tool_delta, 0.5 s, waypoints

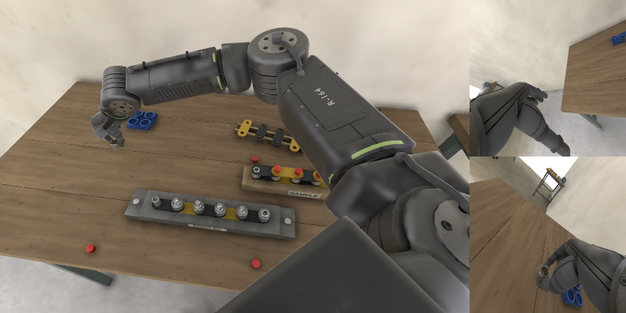R -308 433 395, -1 100 1, -91 -1 41, 11, tips 13 23 104, 13 56 105, 6 37 55, -8 33 50, -18 33 45. L -565 221 61, 0 100 0, 54 0 -84, 81, tips 13 10 103, 18 -89 104, 3 -90 105, -11 -90 102, -24 -88 86. Base. Head -33 51. Camera 523, 0 78 62, 100 0 0

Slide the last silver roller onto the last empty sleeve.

R555383487501501489489t501507499i501494499m500500500r500501499l500501500 L500500500 B500500500
